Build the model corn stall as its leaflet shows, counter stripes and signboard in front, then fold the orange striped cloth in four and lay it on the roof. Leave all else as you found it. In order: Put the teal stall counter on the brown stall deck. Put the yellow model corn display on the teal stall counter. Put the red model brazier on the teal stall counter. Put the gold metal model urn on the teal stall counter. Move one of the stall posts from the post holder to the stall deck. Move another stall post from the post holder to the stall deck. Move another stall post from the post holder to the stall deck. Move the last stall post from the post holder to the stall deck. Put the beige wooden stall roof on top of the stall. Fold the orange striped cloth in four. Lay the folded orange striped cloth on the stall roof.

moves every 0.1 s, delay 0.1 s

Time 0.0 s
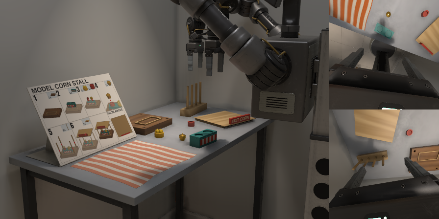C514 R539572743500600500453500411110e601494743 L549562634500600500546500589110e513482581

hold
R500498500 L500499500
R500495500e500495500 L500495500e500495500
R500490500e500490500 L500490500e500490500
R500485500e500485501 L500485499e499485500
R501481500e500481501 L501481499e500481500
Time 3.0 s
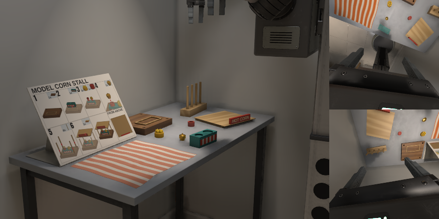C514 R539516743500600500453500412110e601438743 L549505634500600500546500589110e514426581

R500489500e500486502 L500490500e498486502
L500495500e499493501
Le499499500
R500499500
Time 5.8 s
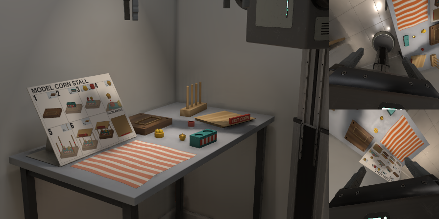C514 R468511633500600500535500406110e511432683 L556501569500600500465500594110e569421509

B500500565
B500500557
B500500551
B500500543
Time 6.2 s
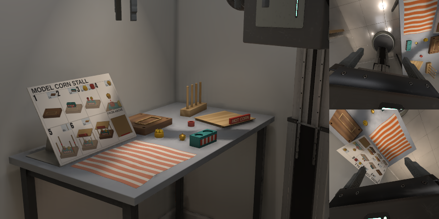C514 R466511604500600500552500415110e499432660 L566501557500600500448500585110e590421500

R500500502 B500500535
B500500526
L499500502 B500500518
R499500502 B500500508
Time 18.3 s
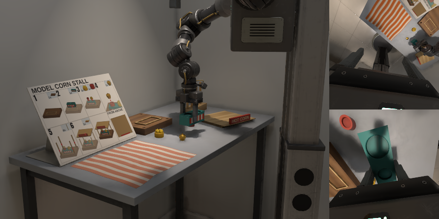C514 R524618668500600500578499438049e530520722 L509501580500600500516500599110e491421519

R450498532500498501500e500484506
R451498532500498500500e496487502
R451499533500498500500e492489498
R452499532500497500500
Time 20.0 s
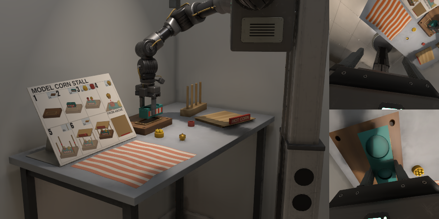C514 R481617695500600500582500443049e523510720 L508501580500600500516500599110e491421519

R493503488
R494502491
R496501493499500500500
R498501496
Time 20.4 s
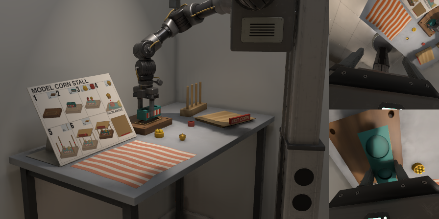C514 R479619692500600499583500444049e520511717 L508501580500600500516500599110e491421519

R500503498
R500505499
R500507500
R500507500
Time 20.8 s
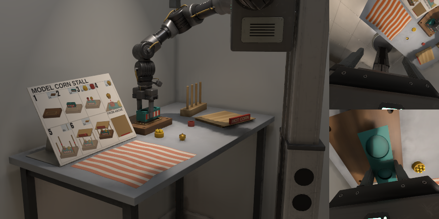C514 R478620690500600498583499444049e519512716 L508501580500600500516500599110e491421519

R500507500
R500505500
R501503500
hold
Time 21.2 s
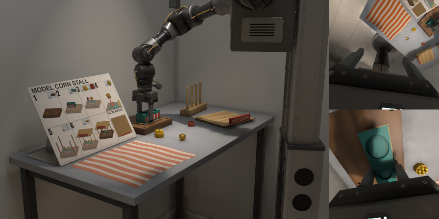C514 R478623690500600498583499444049e519514715 L508501580500600500516500599110e491421519

hold
R500501500500500500514
hold
hold
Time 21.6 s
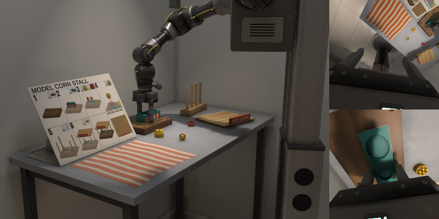C514 R478623690500600499583500444052e519514715 L508501580500600500516500599110e491421519

hold
R500497500
R500488500e498489503
R500477500500499500500
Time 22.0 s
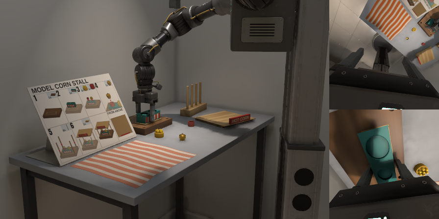C514 R478623691500600499583499444063e519514715 L508501580500600500516500599110e491421519

R500471499500495500500
R501472498500491500503
R504480493500486500500
R508490485500483499500
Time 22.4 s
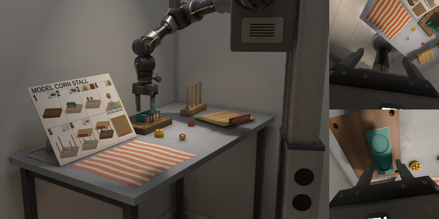C514 R478613690499600499587500450063e520507718 L508501580500600500516500599110e491421519

R513498474501482499500
R518502464501482500500
R521505459500482500500
R520507460500482500500
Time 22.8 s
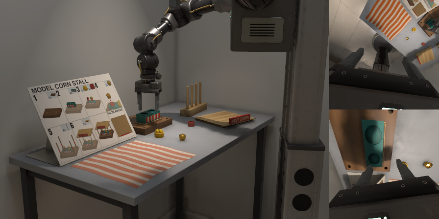C514 R483611681500600500596500473066e518506717 L508501580500600500516500599110e491421519

R520509460500482500500e485509482
R519511463500482500500
R514511473500485500500
R509510483500488500500
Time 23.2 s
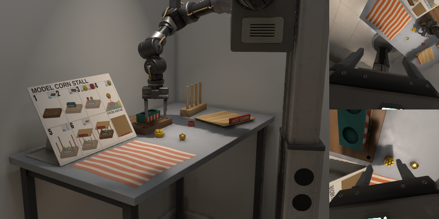C514 R491614664500600500600500498066e512510710 L508501580500600500516500599110e491421519

R504507492500491500500
R502505497500494500500
R501504499500497500500
R500503500500498500500
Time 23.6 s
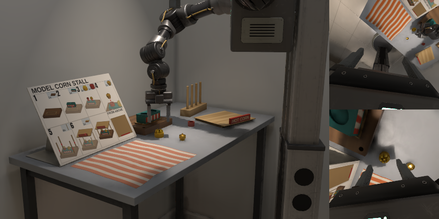C514 R494617660500600500599500512066e511513707 L508501580500600500516500599110e491421519

hold
R500501500
hold
hold
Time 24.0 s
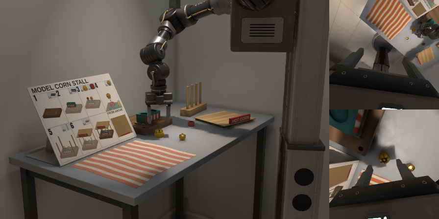C514 R494618660500600500599500514066e511513707 L508501580500600500516500599110e491421519

hold
R500510500
R500520500
R501525501
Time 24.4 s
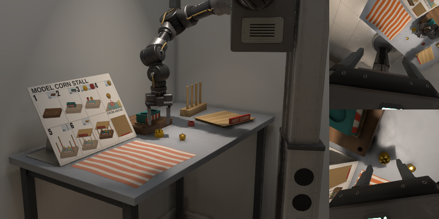C514 R494621660500600500599500514066e511514707 L508501580500600500516500599110e491421519

R501522501
R501518501
R500512500
R500508500
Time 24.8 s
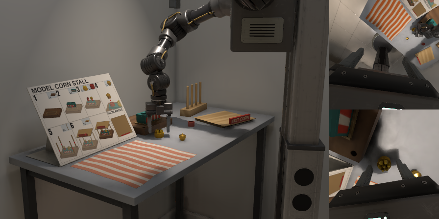C514 R494630660500600500599500514066e512521705 L508501580500600500516500599110e491421519

R500505500
hold
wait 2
R500500500500500500461
hold
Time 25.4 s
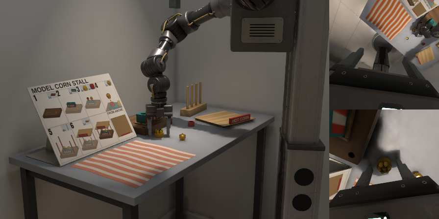C514 R494632660500600500599500514066e512522704 L508501580500600500516500599110e491421519

hold
hold
hold
hold
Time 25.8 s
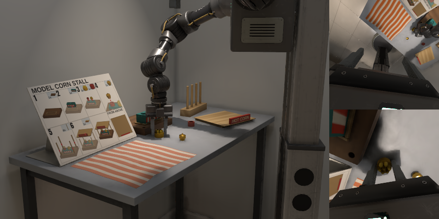C514 R494632660500600500599500514038e512522704 L508501580500600500516500599110e491421519

hold
hold
R500487500500504500500e497489503
R500473500500508500500
R499464503500513500500
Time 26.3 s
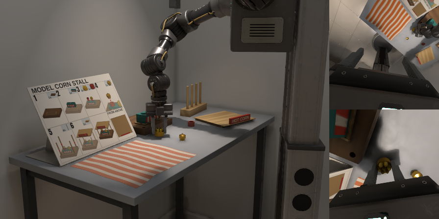C514 R494628660500600500599500510037e512521704 L508501580500600500516500599110e491421519

R499464509500517499500
R496467523500519499500
R493472536500519499500
R491479547500518500500
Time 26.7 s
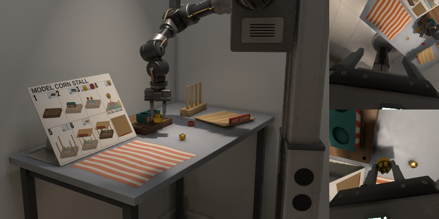C514 R493614666500600500599500487037e514512711 L508501580500600500516500599110e491421519

R490484553500517500500e524481527
R490487555500517500500e524484524
R489488554500517500500e523486521
R491493547500515500500e518492515
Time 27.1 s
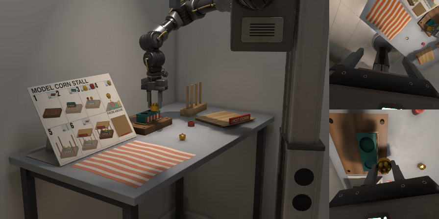C514 R489608688500600500593499462037e523504722 L508501580500600500516500599110e491421519

R492498537501513500500e512496509
R495503523501510500500e506500504
R498505511501507500500e502502501
R500504503500504500500
